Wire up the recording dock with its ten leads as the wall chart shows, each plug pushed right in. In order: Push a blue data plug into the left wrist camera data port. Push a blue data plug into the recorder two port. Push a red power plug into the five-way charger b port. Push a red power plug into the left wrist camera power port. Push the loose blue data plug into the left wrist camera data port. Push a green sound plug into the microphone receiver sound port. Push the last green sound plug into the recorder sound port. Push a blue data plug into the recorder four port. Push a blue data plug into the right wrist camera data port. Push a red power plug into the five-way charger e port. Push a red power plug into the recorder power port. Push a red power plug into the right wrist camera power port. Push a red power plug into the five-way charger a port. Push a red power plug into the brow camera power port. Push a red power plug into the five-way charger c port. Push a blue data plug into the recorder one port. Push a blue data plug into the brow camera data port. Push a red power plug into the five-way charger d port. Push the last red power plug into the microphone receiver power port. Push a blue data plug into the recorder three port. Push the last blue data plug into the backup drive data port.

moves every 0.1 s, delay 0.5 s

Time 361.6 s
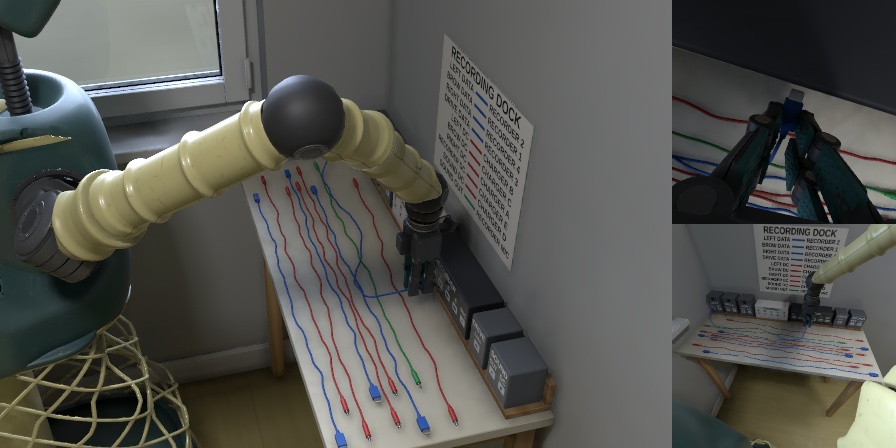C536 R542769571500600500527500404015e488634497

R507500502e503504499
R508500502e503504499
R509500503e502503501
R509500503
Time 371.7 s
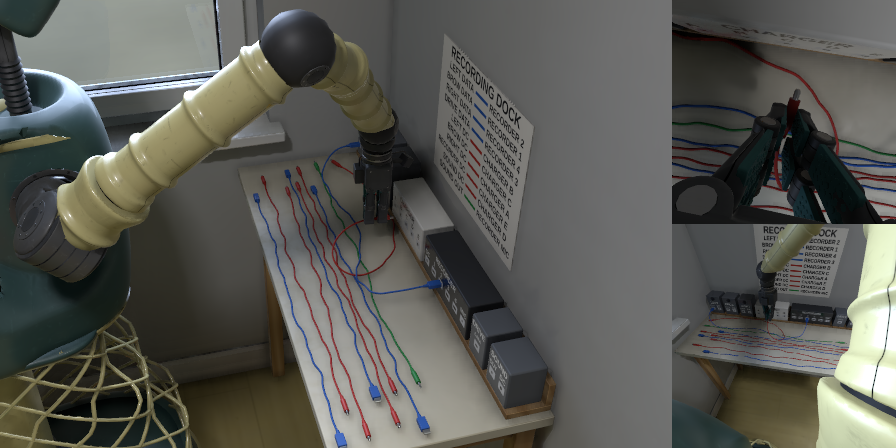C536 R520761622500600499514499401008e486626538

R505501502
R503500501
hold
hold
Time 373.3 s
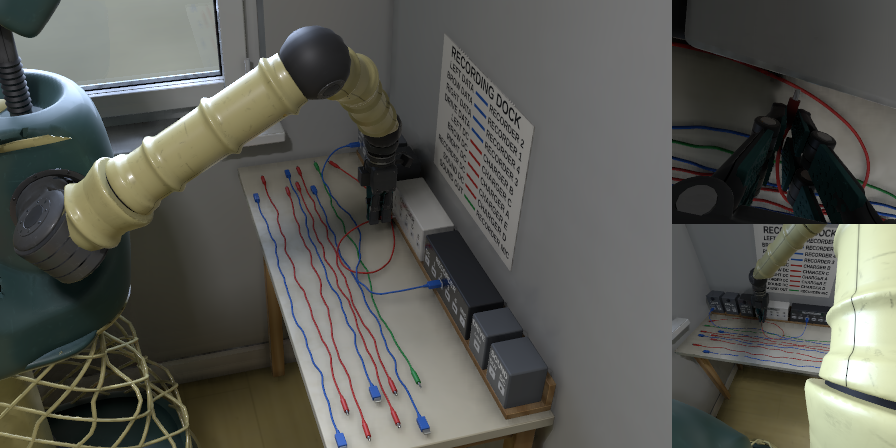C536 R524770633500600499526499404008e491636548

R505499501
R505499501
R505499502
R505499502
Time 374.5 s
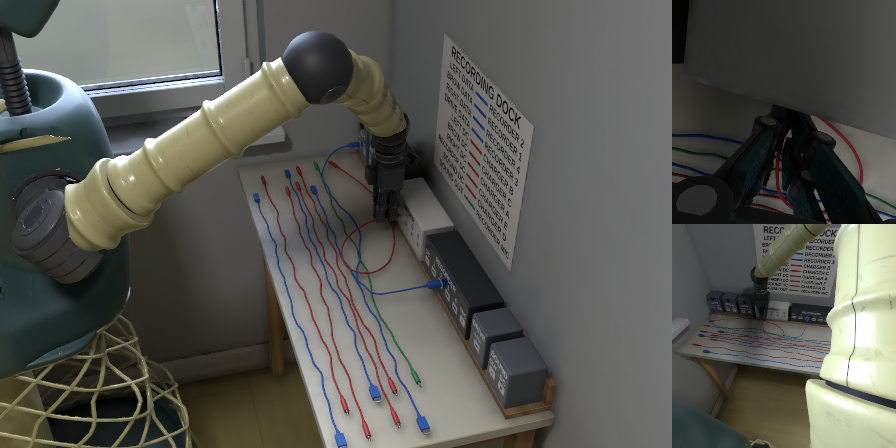C536 R528769634500600500527500404008e492638547

hold
R503500501
R500500500501500499511
R499500500
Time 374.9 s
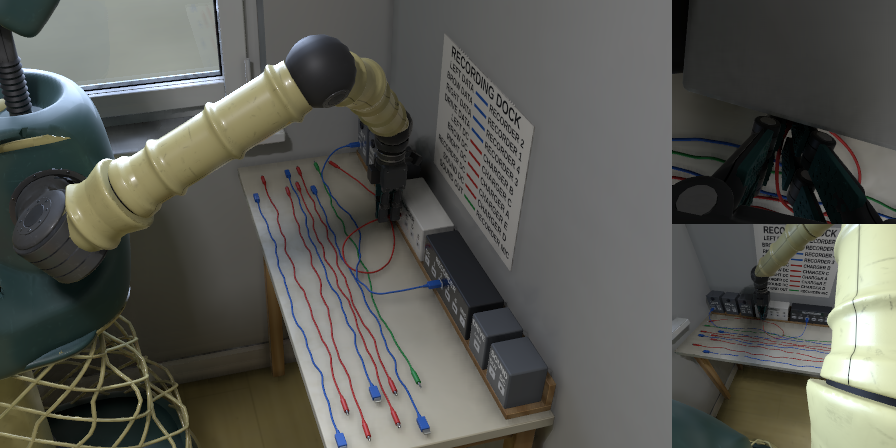C536 R529769635499600499527500404008e493639547

R499500500500500499500
hold
R499497500
R498488499
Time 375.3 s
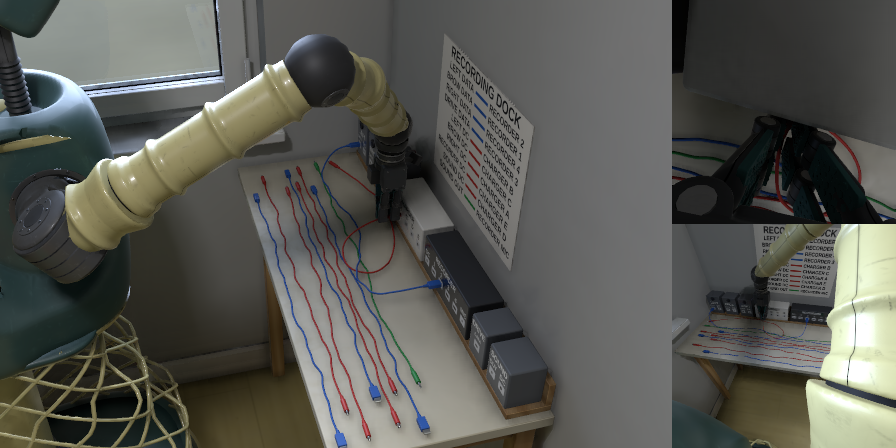C536 R529769635500600500527500404008e493639547

R495478499
R491468500500499500500
R489466503500496500504e491484489
R489475510500490500500
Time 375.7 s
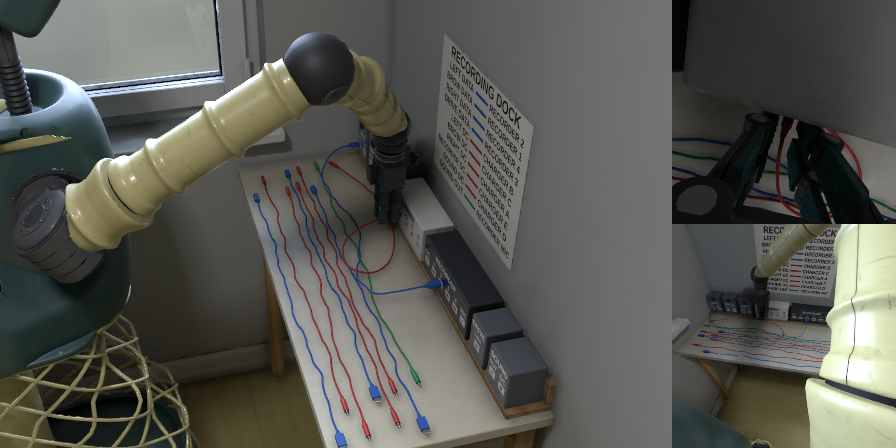C536 R529769635500600500527500404019e493638547

R488487516500485500500
R488494522499483500500
R488497523499482500500
R488499522500482501500e506511509
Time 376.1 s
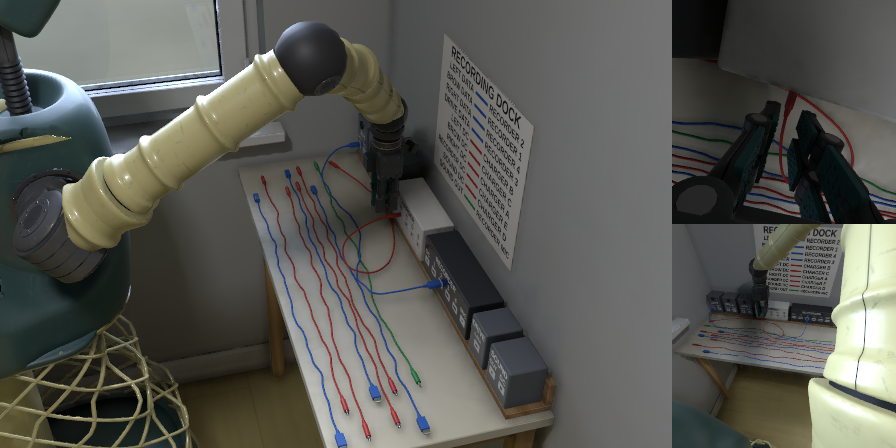C536 R526759634501600500528500404020e489633545

R489500521500482501500e507512508
R490500520500482500500
R489499522501481500500
R488499522501482500500
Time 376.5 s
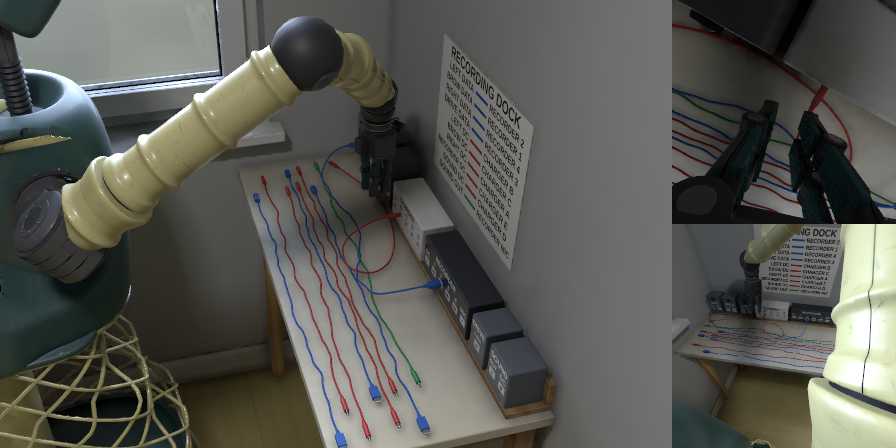C536 R521753642501600500549499413023e488631545

R490500522500482500500
R491500523500482500500e503511513
R491500523500482500500e504513512
R491499522500482500500
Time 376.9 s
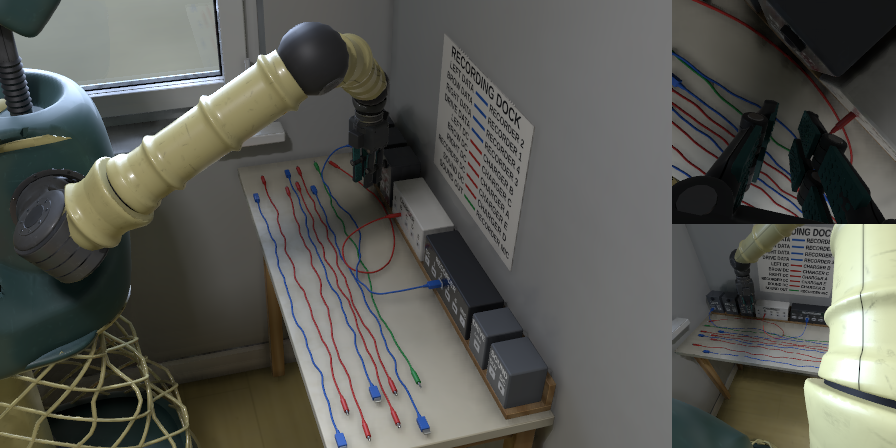C536 R516753651500600500571500429023e490635550

R491500522501482500500
R492500522501482499500
R493500523500482499500
R494501523500482500500e502514515
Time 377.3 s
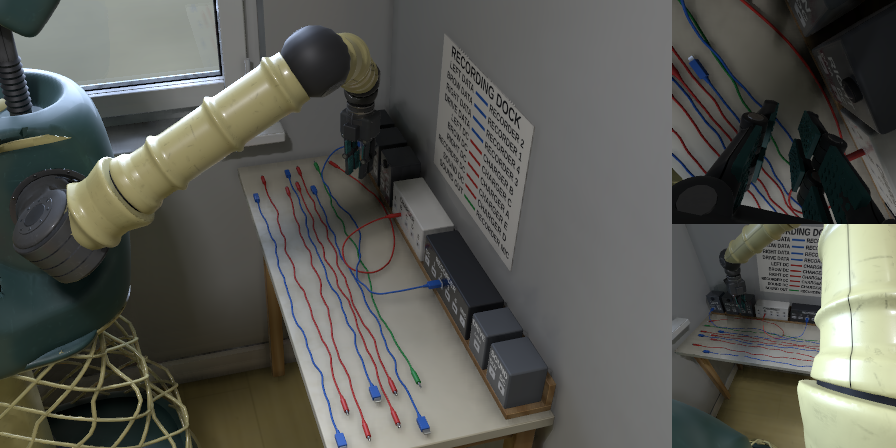C536 R512753661500600500587500451023e491639556

R495501523500482500500e503516515
R495500523500482500500
R495500523500482500500
R495500524501482500500
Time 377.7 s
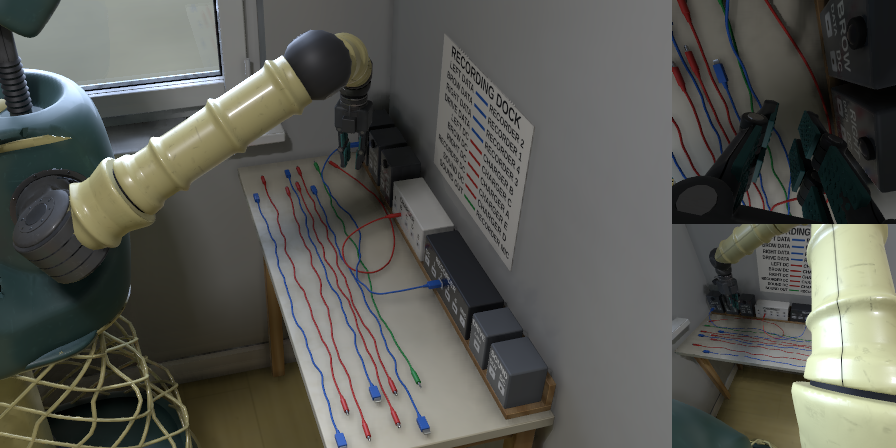C536 R508752670501600500597499477023e491644562

R496502523501482500500
R497501523500482500500e499515517
R496501524500482499500e499517518
R497501524501482499500e498515518
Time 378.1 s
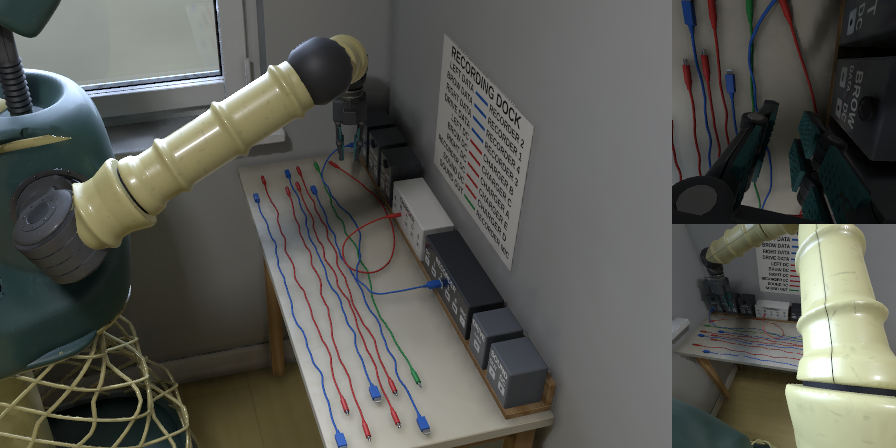C536 R506753680500600499600500504023e492650569

R497502523501482500500
R497506523500482500500
R497512523500483500500
R497522518500486499500
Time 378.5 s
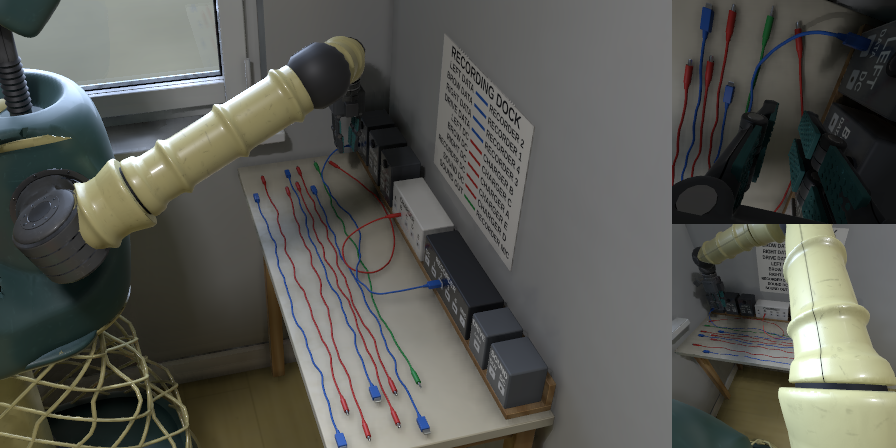C536 R505753690500600499595500531023e491656577

R498528512501490499500e500521513
R499531506e503522507
R500530502
R499524500500500500500
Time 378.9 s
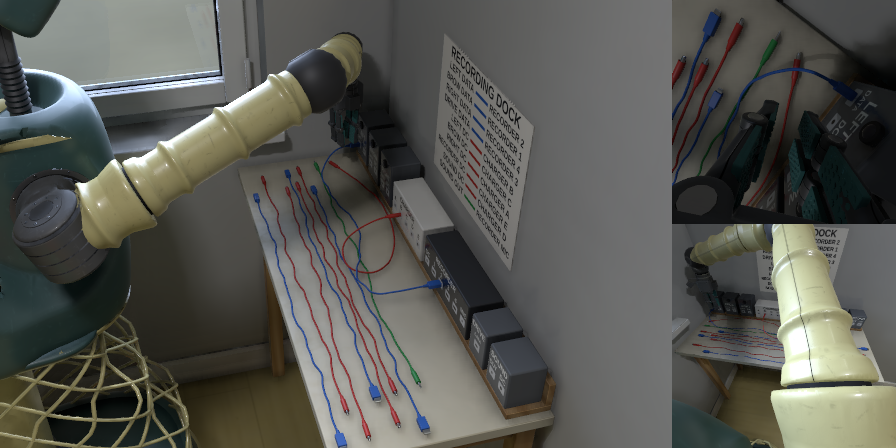C536 R503755701500600499583501556023e490662585

R499516499
R500510499
R500505500
R500502500
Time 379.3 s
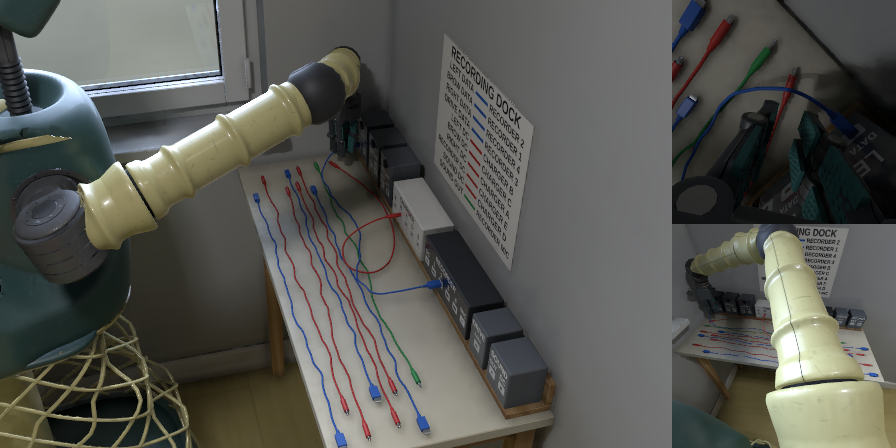C536 R503767705500600500576500565023e489672592

hold
hold
R496503503500501500494
R491507506
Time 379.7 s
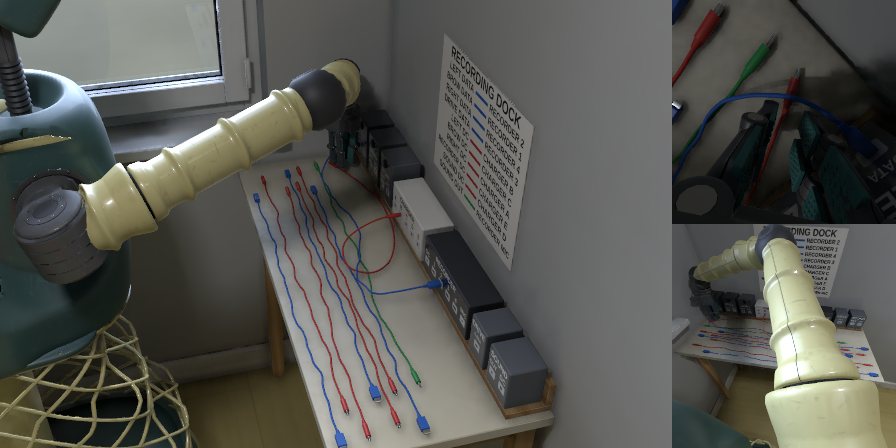C536 R503774705500600500576500565023e490676593

R492510506500501500500
R496510504
R498510501
R499509500e502507499
R499507500
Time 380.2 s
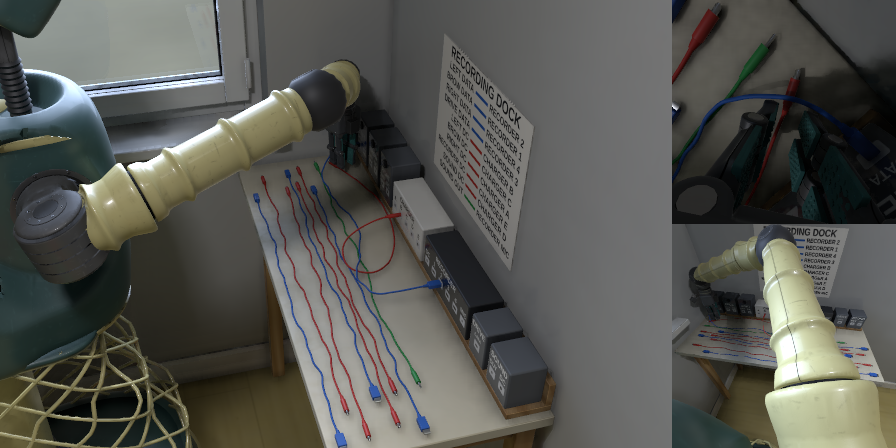C536 R502775706500600500576500565022e489676593

R500504500
hold
R500503500500500500491
R500502500500500500491
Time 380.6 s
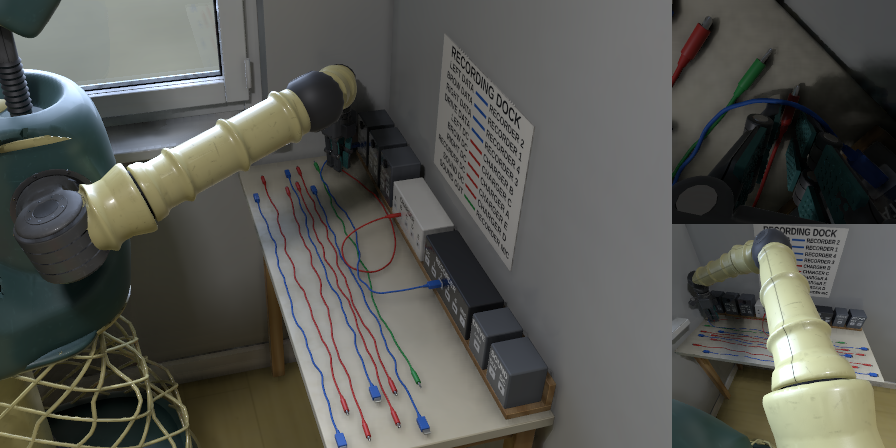C536 R500779707500600500577500564017e488678596

R500502500500500500491
R500502501500500500491
hold
hold
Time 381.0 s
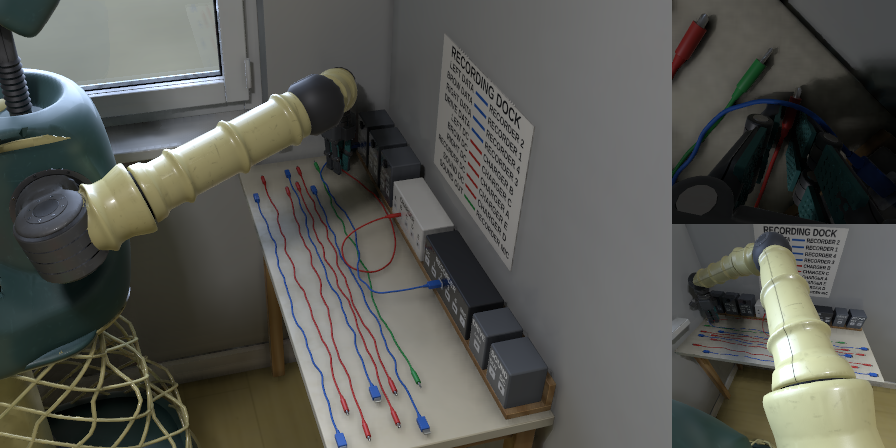C536 R500780707500600500577500564017e489680596

hold
hold
R500491500500501500500
R500480500500504500500
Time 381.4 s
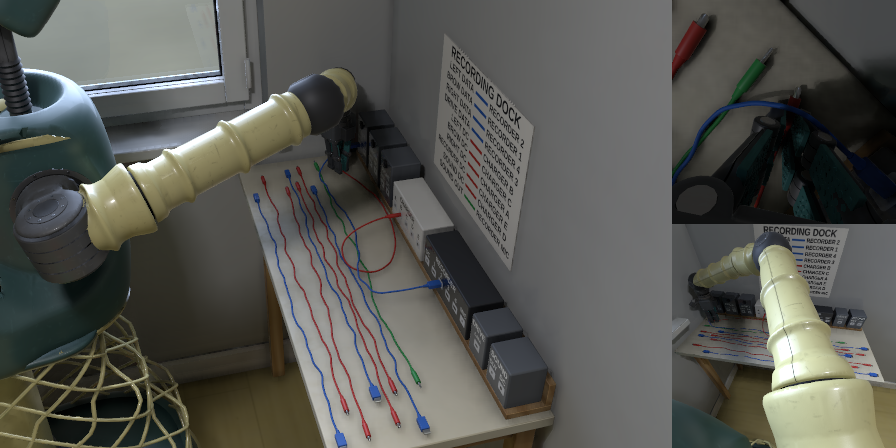C536 R500780707500600500577500564009e489680596

R500470500500509500500
R499469500500515500500e497482497
R500475501500518500500
R500484500500518500500
R499490500500519500500
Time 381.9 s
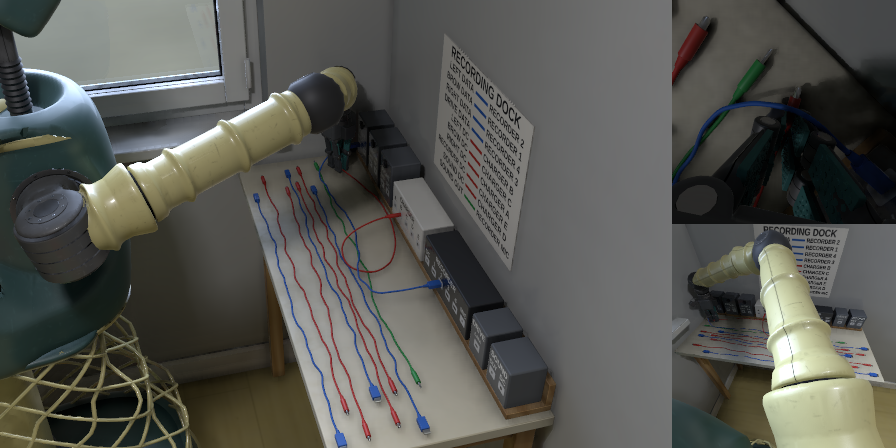C536 R500778707500600500578500563008e489679596

R498496500500519500500
R499498500500519500500e498496502
R499498500500519501500
R499499499500519501500
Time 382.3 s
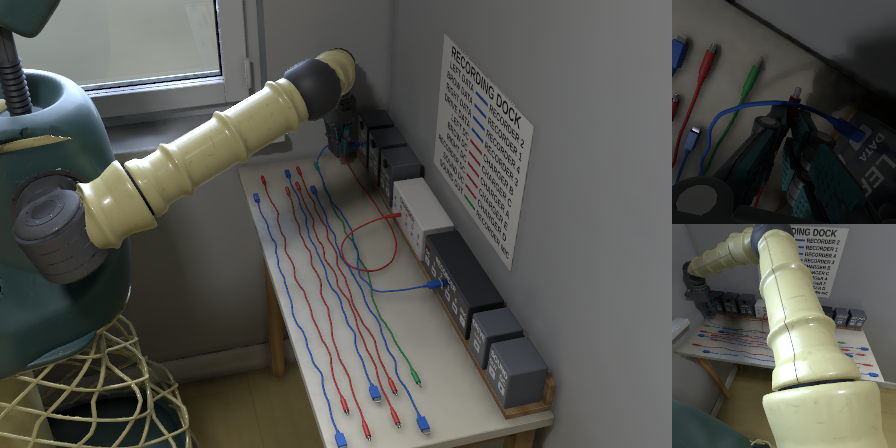C536 R500767707500600500590500544008e487671594

R499499500500518500500
R499500500500518500500
R499499500500519500500
R499499499500519500500e496494502
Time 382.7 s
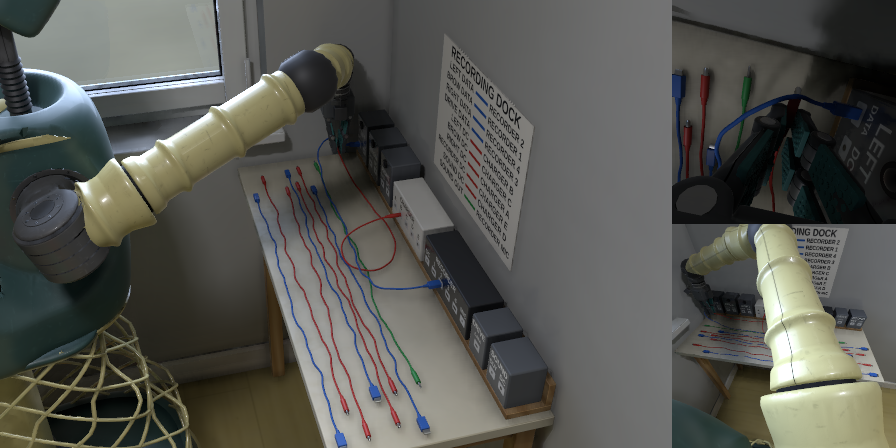C536 R499765707500600500599500517008e486667595

R499499500500519500500
R499500500500519500500
R499500500500519500500
R499499499500519500500e497495502
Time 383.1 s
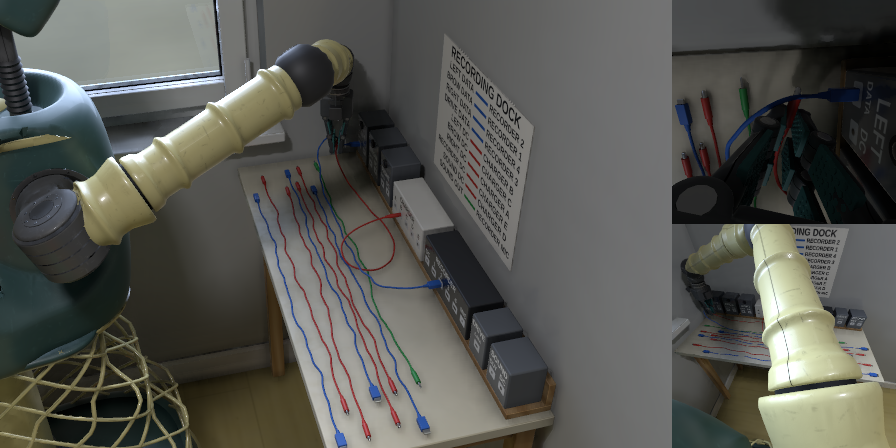C536 R499765707500600500599500489008e484665596

R499499499500519500500
R500500500500519500500
R500500500500519500500
R500499500500519499500
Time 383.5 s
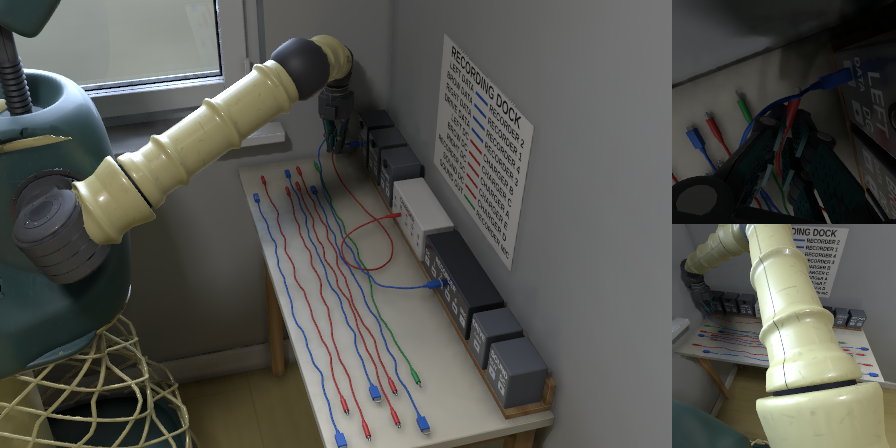C536 R498765707500600500592500461008e482662597

R500499499500519499500e495494503
R500500499500519500500
R501500499500519500500
R501500499500519500500
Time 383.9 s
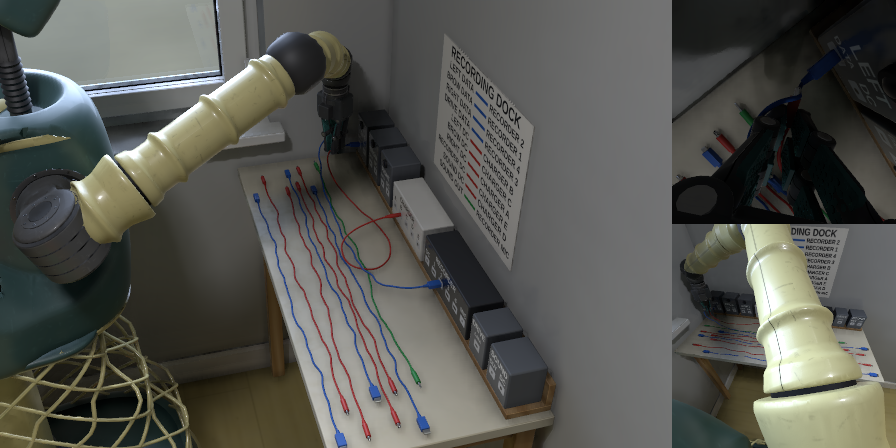C536 R498765707500600500578500437008e480659598

R501501499500519500500
R505506497500517500500
R510509495499514500500e501504501
R513509496499509500500e504508500
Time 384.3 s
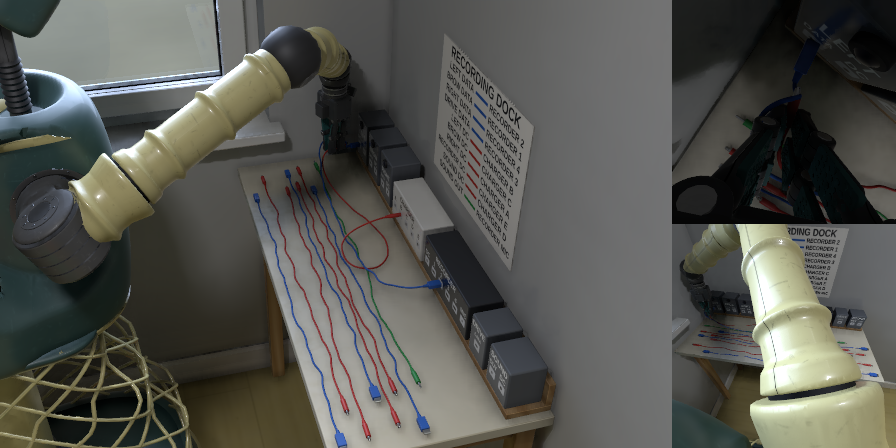C536 R497765707500600500557500418008e478657599

R512507499500505500500
R509504501
R505502501
R503500500500500499500
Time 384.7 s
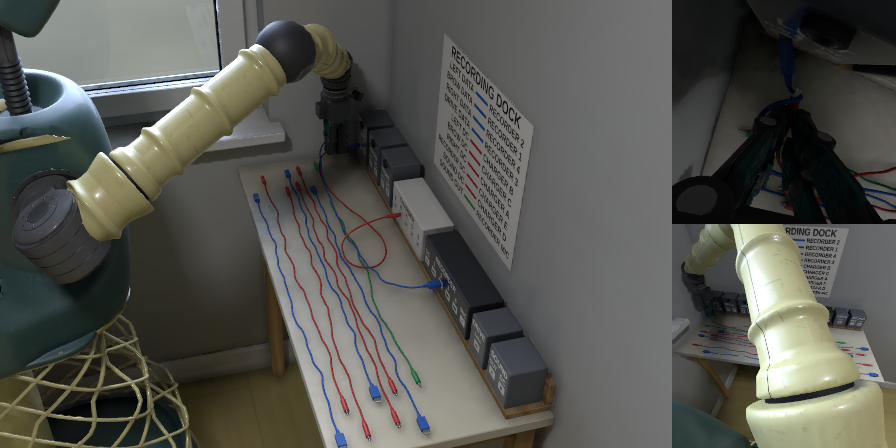C536 R499767706500600500534500406008e476655601

hold
hold
hold
hold
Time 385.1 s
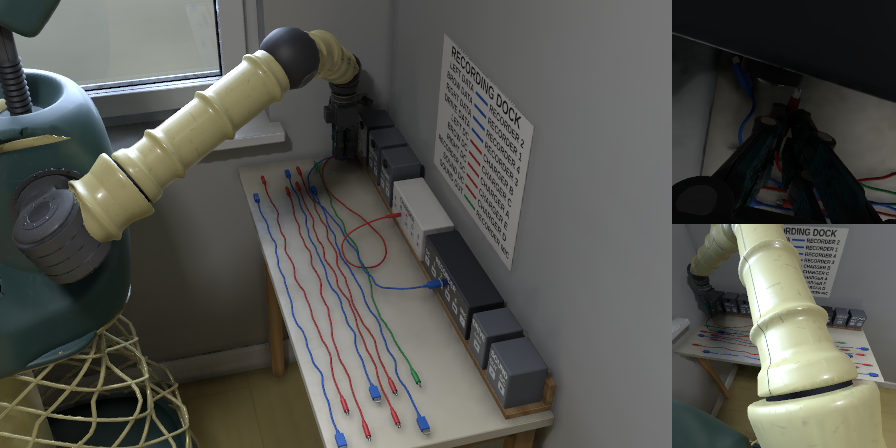C536 R503769705500600500527500404008e477658601

R502500501
R503500502
R504500502
R504500502
R505499502
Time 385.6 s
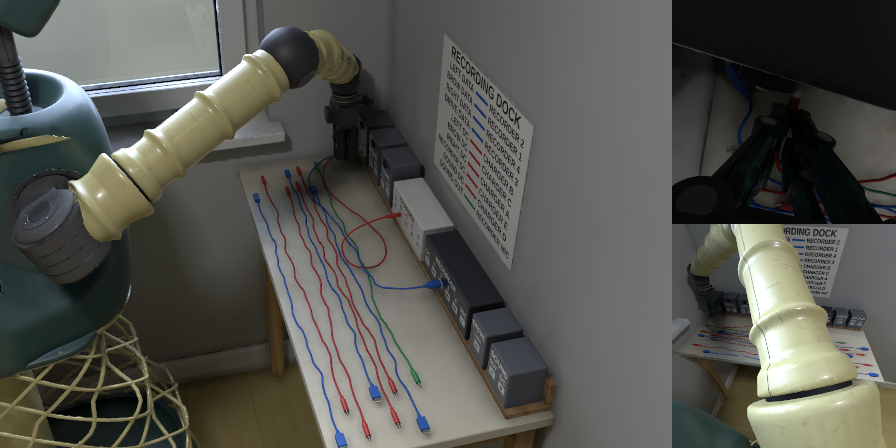C536 R504769705501600500527500404008e477658601

R505499501
R505500501
R505501502
R506500502500500500500
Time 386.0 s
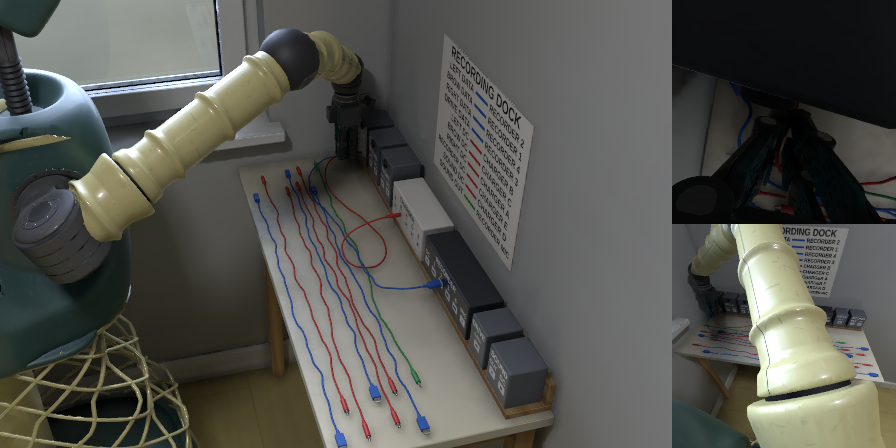C536 R505769706500600500527500404008e477659602

R507501502
R509501503
R509501503
R510501503
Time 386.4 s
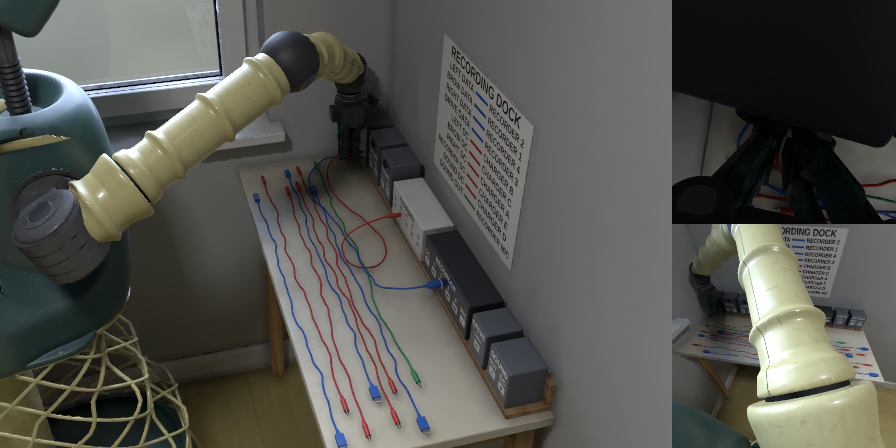C536 R507769706500600500527500404008e477660602

R507501502
R508501502
hold
hold
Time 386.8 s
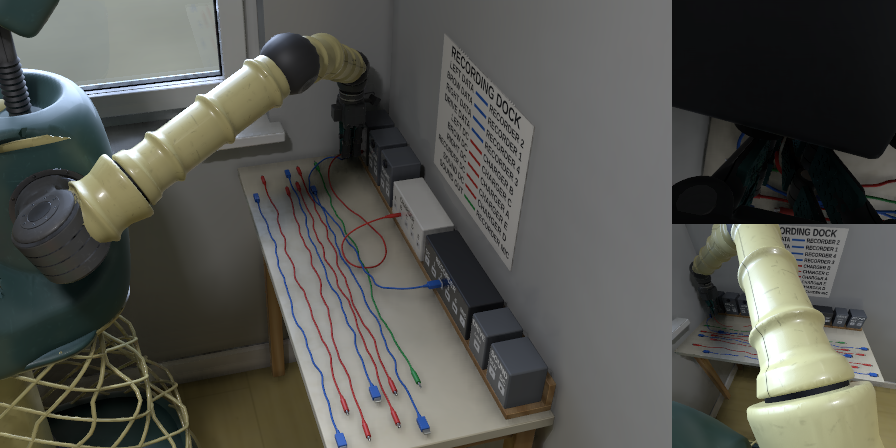C536 R508769707499600499526499404008e477662603

R504500501
R500500500501500499510
hold
hold
hold
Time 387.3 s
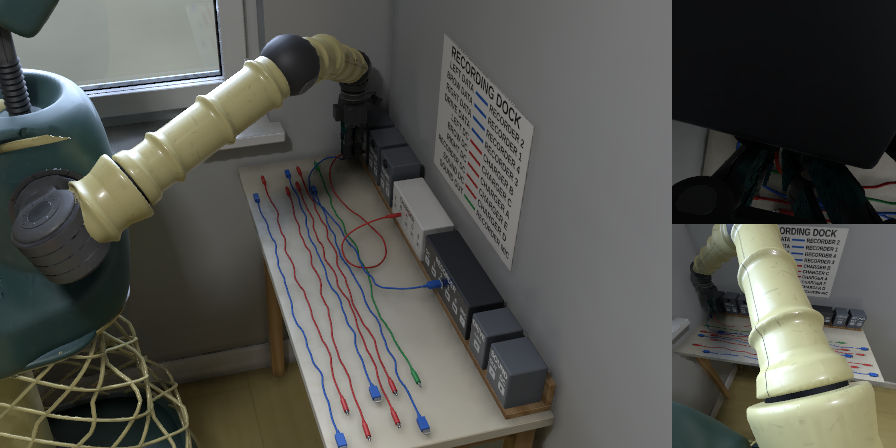C536 R509769707499600499527499404008e478663603

R498498500
R494492499e501495497
R488484500500500500505
R479483506
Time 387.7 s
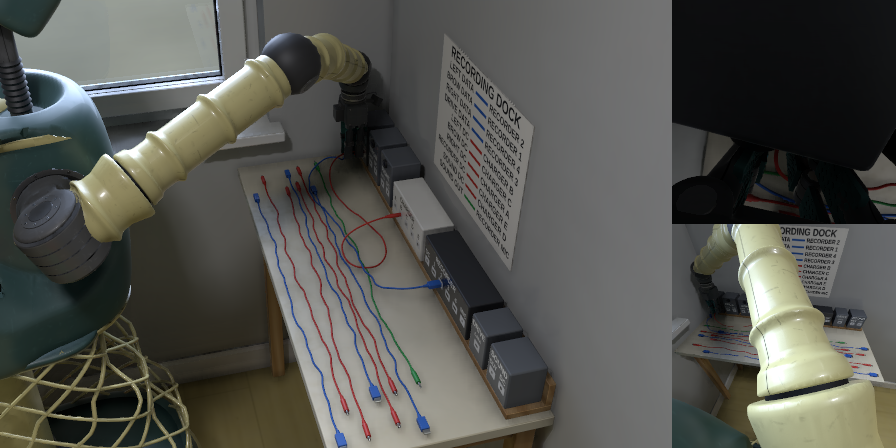C536 R509769707500600500526500404018e478662603

R471488514
R473502516
R482514513
R491523507
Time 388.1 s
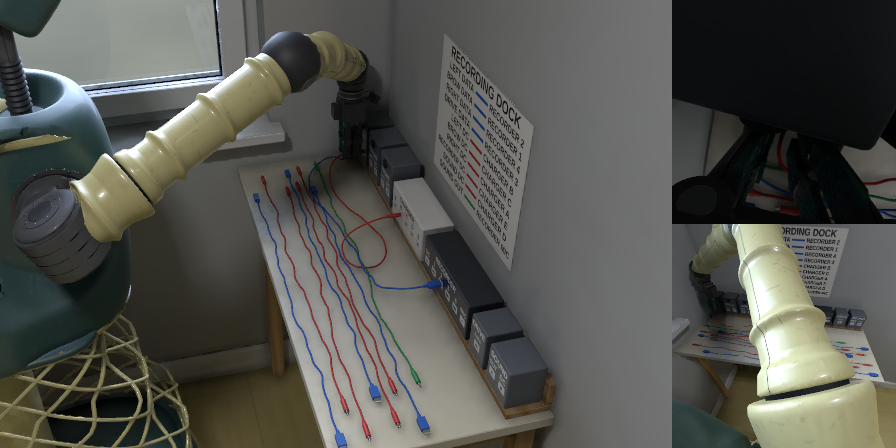C536 R507767707500600500526500404018e478661602

R496526503e503516505
R498523500
R500518499
R500514500
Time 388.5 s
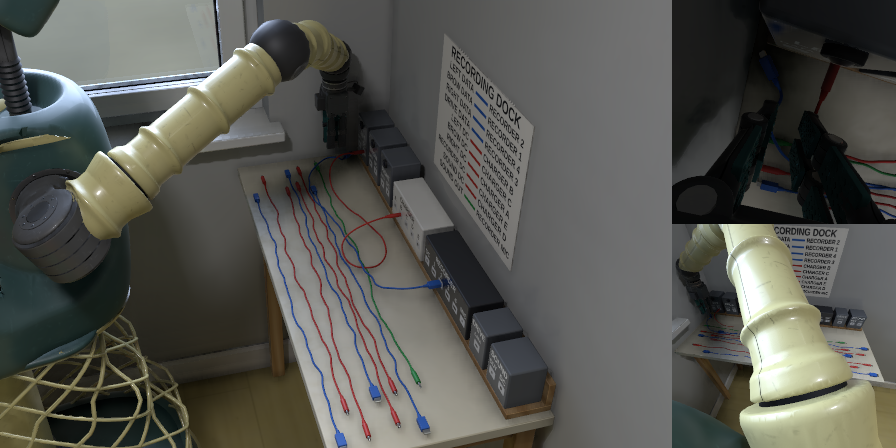C536 R497765712500600499527499404023e473656605

R500511500
R500507500
R500504500
R499502500
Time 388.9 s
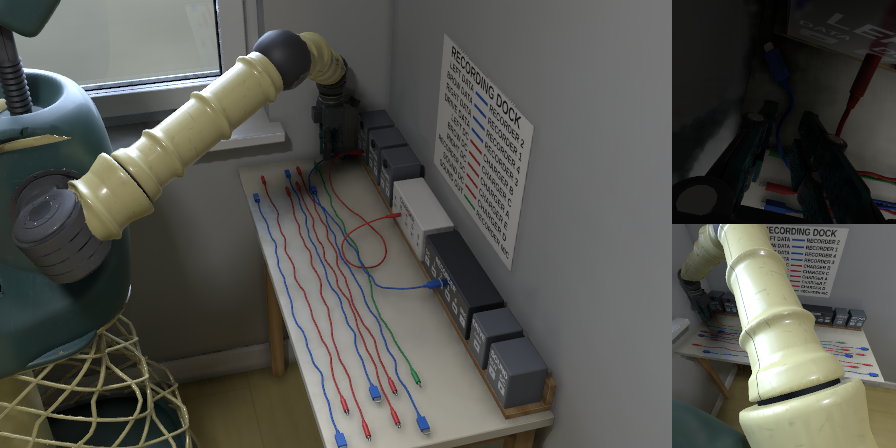C536 R495775713500600499526500404023e473663608

hold
hold
R500499500500500500476
hold
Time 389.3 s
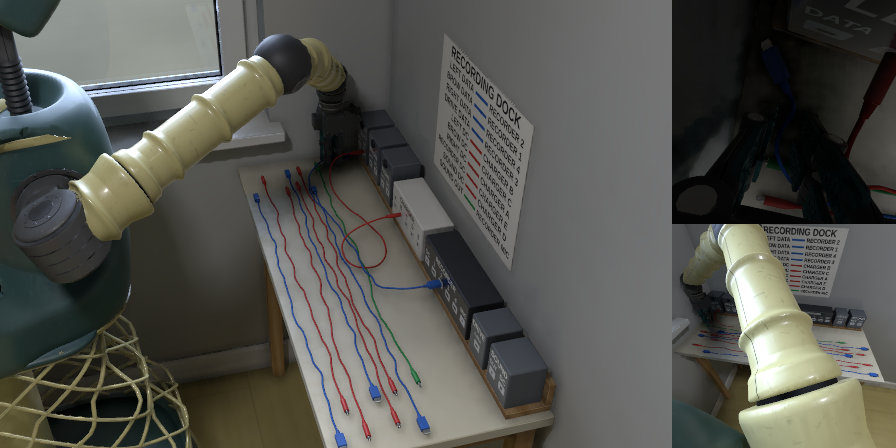C536 R495779713500600500527500404023e473665610

R500500500
hold
hold
hold
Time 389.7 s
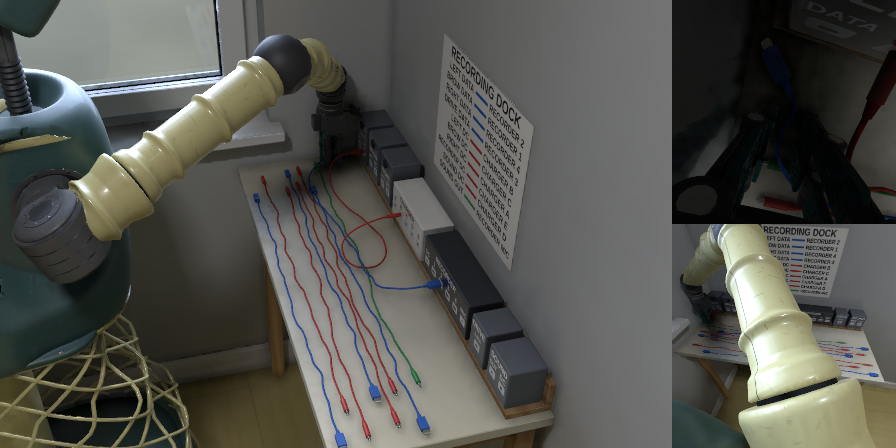C536 R495779713500600500527500404023e473666610

hold
R496495498
R492492497
R489492496
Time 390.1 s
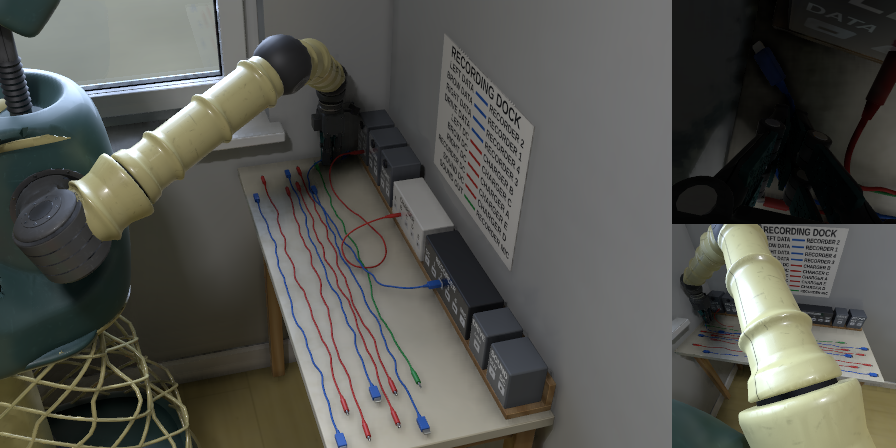C536 R495779713500600500527500404002e473666610

R487495496
R488499496
R490500497
R493499498
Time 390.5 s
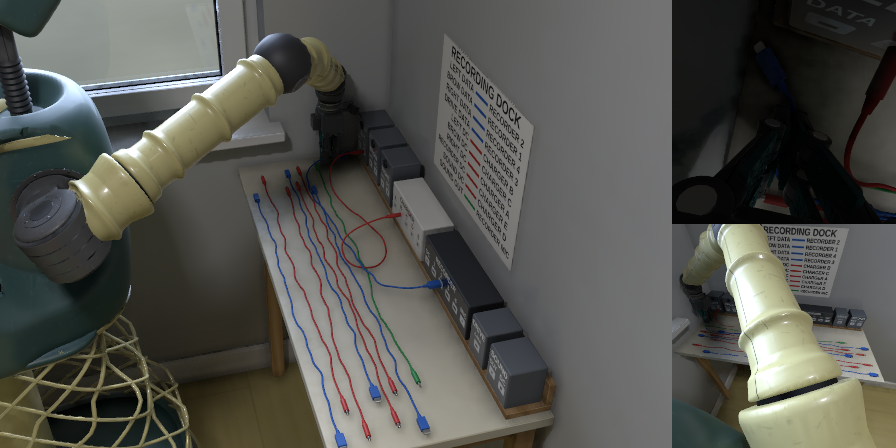C536 R494778713500600500527500404002e473665610

R496499498
R498500499
hold
hold
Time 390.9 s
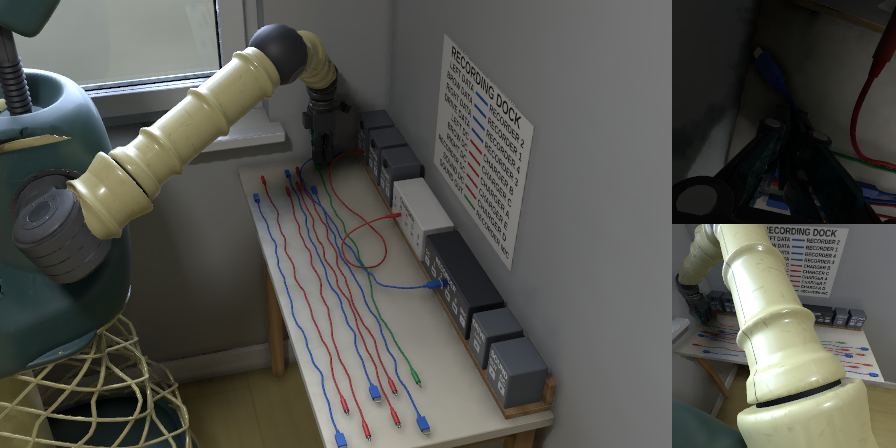C536 R489777711500600500527500404002e471660609

hold
R500500499501504500500e502500498
R500500499500509500500e500499499
R501499499500514500500
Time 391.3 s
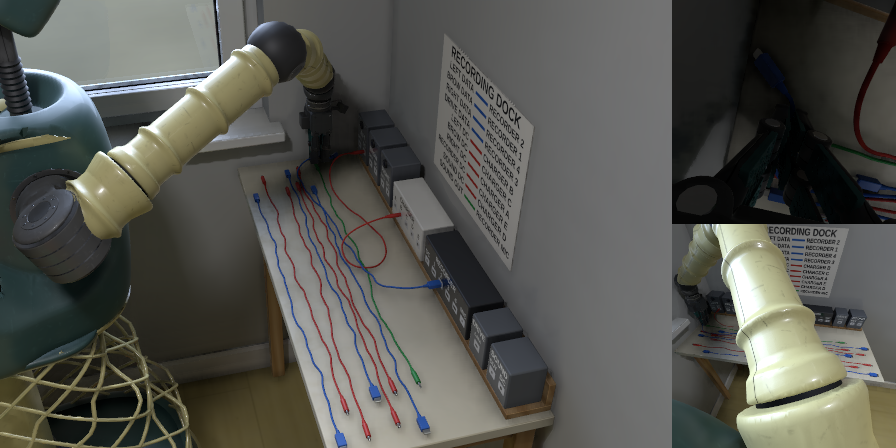C536 R487777710500600500526500404002e471658609

R501499499500517500500
R501500498500518500500e498497500
R502500498500518500500e505502496
R502500498500516500500
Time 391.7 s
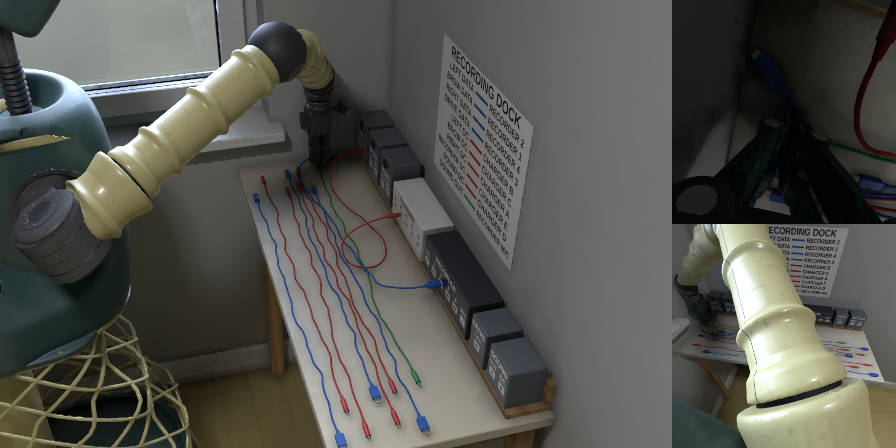C536 R487777710500600500522500403002e471659608

R501500499500514500500
R499500500500510500500e499500501
R500500500500506500500
R501502499500503500500
